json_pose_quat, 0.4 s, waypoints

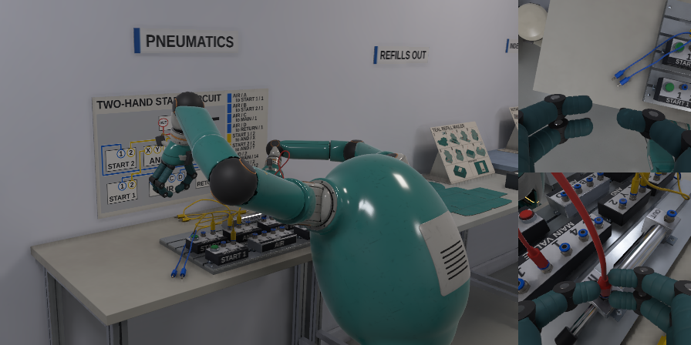R 502 -137 934, -41 66 -63, 84 54 2, 6, tips 0 -12 130, 12 11 130, -12 11 131. L 345 421 1102, 28 0 -96, 0 -100 0, 21, tips 0 20 130, 12 -19 131, -12 -18 130. Base. Camera -710 1297 1489, 64 -73 -24, -75 -66 2
{"right": {"position": [0.502, -0.137, 0.934], "rotation": [0.372, -0.427, -0.796, -0.213], "gripper": 0.006, "thumb": [0.000, -0.012, 0.130], "index": [0.012, 0.011, 0.130], "middle": [-0.012, 0.011, 0.131]}, "left": {"position": [0.345, 0.421, 1.102], "rotation": [0.001, 0.990, 0.001, 0.141], "gripper": 0.021, "thumb": [0.000, 0.020, 0.130], "index": [0.012, -0.019, 0.131], "middle": [-0.012, -0.018, 0.130]}, "base": [0.000, 0.000, 0.000]}

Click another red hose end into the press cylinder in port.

{"right": {"position": [0.502, -0.137, 0.931], "rotation": [0.373, -0.429, -0.796, -0.209], "gripper": 0.000, "thumb": [0.000, 0.007, 0.116], "index": [0.012, -0.005, 0.120], "middle": [-0.012, -0.006, 0.121]}, "left": {"position": [0.347, 0.421, 1.101], "middle": [-0.012, -0.017, 0.130]}}
